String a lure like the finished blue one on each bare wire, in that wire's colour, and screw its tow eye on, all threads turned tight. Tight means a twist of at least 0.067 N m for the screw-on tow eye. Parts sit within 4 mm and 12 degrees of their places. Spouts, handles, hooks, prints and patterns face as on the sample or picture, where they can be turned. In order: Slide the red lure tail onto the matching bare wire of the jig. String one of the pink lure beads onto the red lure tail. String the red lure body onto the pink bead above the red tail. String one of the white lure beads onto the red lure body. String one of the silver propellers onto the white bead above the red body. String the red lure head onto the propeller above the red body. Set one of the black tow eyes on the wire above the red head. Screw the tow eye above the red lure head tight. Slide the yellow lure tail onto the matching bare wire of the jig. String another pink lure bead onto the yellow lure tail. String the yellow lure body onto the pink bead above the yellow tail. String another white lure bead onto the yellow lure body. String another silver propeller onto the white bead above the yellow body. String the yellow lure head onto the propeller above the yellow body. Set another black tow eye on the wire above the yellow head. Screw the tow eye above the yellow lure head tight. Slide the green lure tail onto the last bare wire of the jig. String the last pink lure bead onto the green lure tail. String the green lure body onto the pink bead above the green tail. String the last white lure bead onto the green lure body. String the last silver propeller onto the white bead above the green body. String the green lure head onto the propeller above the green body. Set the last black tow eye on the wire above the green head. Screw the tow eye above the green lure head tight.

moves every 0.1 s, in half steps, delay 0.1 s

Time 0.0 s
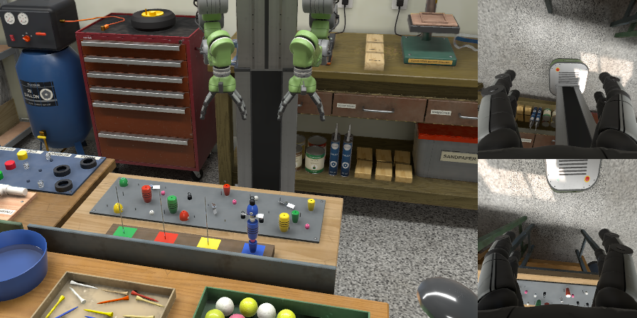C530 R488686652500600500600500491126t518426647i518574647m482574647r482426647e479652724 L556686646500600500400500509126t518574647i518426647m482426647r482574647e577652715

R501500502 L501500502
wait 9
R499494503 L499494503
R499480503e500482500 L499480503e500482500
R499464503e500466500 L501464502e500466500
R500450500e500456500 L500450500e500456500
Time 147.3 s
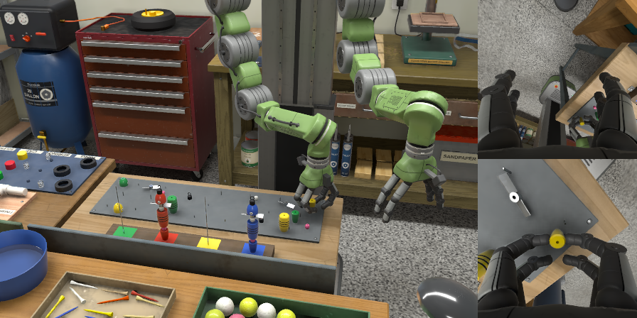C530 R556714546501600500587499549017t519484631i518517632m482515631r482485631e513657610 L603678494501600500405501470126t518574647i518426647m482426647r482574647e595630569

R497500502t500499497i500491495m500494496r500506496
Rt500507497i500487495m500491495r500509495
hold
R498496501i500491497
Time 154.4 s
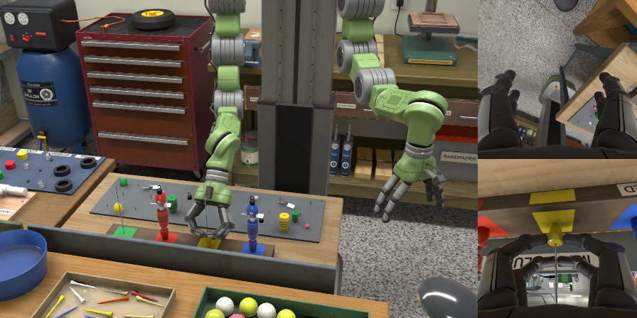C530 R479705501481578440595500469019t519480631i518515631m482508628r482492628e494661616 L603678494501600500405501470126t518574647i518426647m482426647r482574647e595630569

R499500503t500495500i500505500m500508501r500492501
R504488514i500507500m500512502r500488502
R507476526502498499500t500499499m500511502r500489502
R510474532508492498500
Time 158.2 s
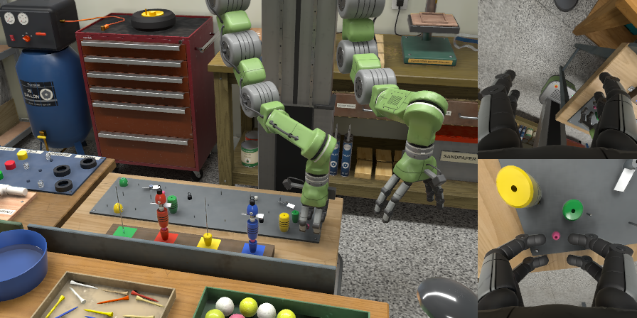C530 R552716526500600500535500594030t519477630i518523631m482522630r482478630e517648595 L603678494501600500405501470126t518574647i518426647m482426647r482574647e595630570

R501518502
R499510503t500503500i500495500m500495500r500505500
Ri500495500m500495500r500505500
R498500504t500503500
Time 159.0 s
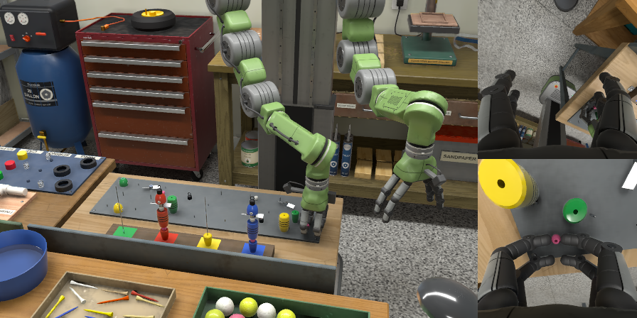C530 R552719526500600500535500594010t518485630i518512631m482511630r482489630e517648595 L603678494501600500405501470126t518574647i518426647m482426647r482574647e595630570

Ri500501500m500495501r500505501
Rm500495500r500505500
Rt500503499i500496498m500499498r500501498
R499496503t500506498i500492496m500496496r500504496
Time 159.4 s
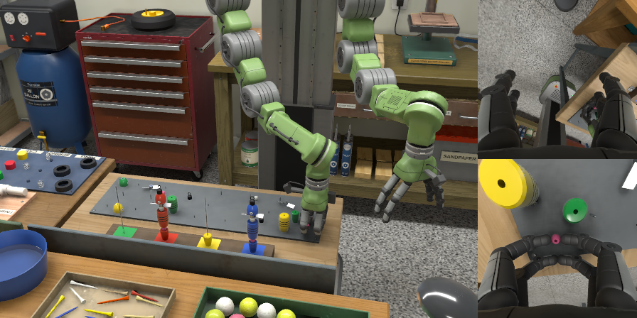C530 R552719526500600500535500594012t518485631i518512631m482507631r482493631e517648595 L603678494501600500405501470126t518574647i518426647m482426647r482574647e595630569

R497480502t500508497i500489495m500493495r500507495
R494460501499504498500
R477434497499520498500
R458412493500540500500
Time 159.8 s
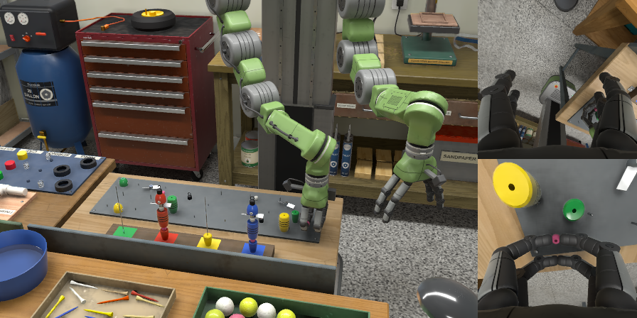C530 R552715526500600500536500593007t518487630i518510630m482506629r482494629e517648595 L603678494501600500405501470126t518574647i518426647m482426647r482574647e595630569

R433400487501556502500
R412400483501564502500
R396408483500566500500
R388416481502566499500
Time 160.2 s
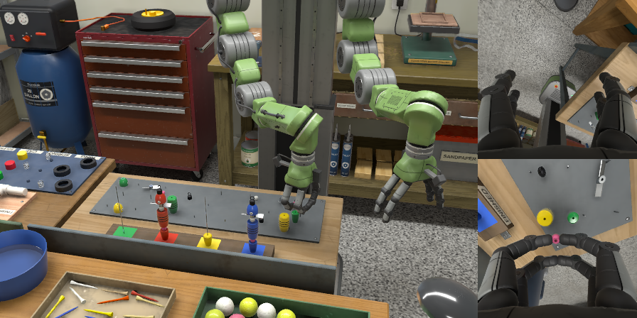C530 R540697523500600499566500575007t518487631i518510631m482506629r482494629e512648595 L603678494501600500405501470126t518574647i518426647m482426647r482574647e595630569

R383424480503566501500
R380430479501564502500
R376434477501564502500
R376440472501564502500
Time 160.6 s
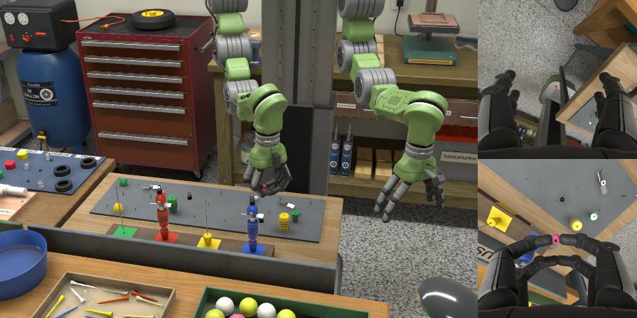C530 R517681519501600499592500538007t518487631i518510631m482506629r482494629e503644591 L603678494501600500405501470126t518574647i518426647m482426647r482574647e595630569

R378450464501564502500
R387462456501560502500
R402482450501552502500
R419498448500544500500
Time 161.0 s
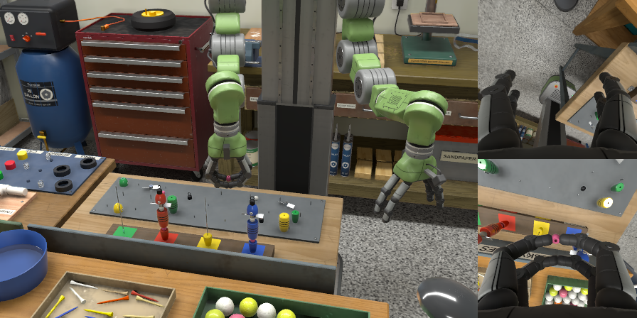C530 R492671511500600500600500494007t518487631i518510631m482506629r482494629e493636583 L603678494501600500405501470126t518574647i518426647m482426647r482574647e595630570

R445510459498532501500
R466512474498518501500
R485512490
R495508499498502501500
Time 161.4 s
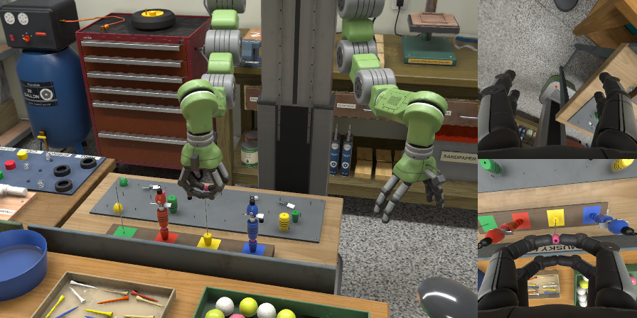C530 R479672501500600501595500470007t518487631i518510631m482506629r482494629e488633575 L603678493501600500405501470126t518574647i518426647m482426647r482574647e595630570

R499504503
hold
hold
hold
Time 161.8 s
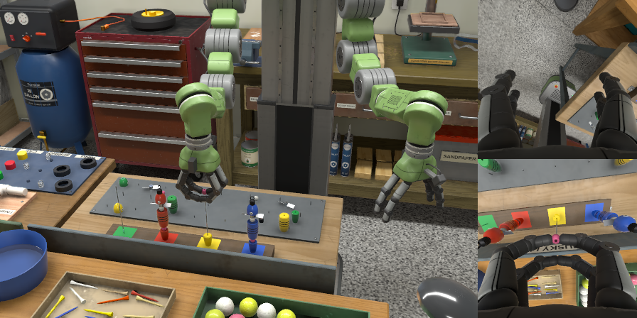C530 R479673501500600500595500469007t518487631i518510631m482506629r482494629e487633575 L603678494501600500405501470126t518574647i518426647m482426647r482574647e595630570

R499504503
R499508503
R498512504
R500516504497500499500
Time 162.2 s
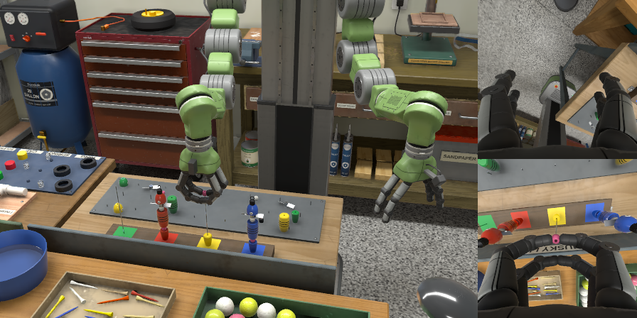C530 R479675501500600500595500469007t518487631i518510631m482506629r482494629e487633575 L603678494501600500405501470126t518574647i518426647m482426647r482574647e595630570

R499520505492500502500
R500522504484500505500
R500526504475500508500
R499534505467500511500
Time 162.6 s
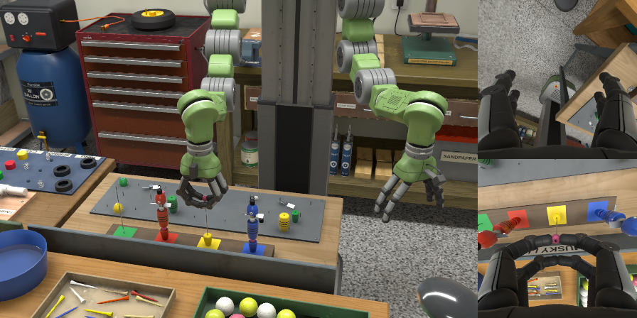C530 R479679501498600495595500469007t518487631i518510631m482506629r482494629e488637578 L603678494501600500405501470126t518574647i518426647m482426647r482574647e595630570

R499538505463500513500
R500540504462500511500
R500540504462500511500
R499540505461500512500
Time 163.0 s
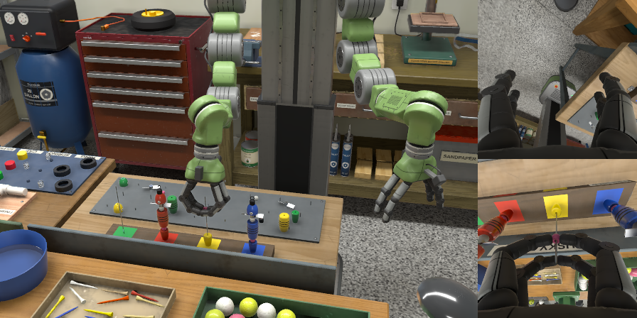C530 R478686500490595471595500469007t518487631i518510631m482506629r482494629e491650592 L603678494501600500405501470126t518574647i518426647m482426647r482574647e595630570

R500540507463500513500
R501536506467500511500
R500532504473500509500
R499530505478500506500
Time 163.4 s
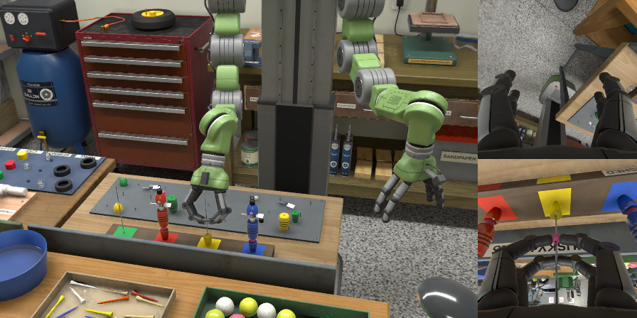C530 R478694500483584448595500469007t518487631i518510631m482506629r482494629e493659608 L603678494501600500405501470126t518574647i518426647m482426647r482574647e595630569

R499532505
R499530503
R499522503498498501500
hold
